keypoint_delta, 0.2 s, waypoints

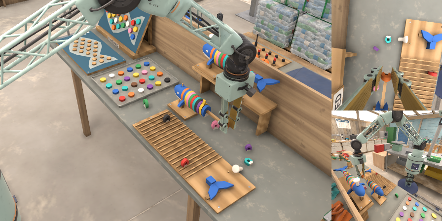R 249 917 1029, 0 100 1, -81 1 -58, 31. Base. Camera 1027, 0 63 77, 100 0 0

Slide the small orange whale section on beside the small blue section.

R488500519470500484522500520 B500500500
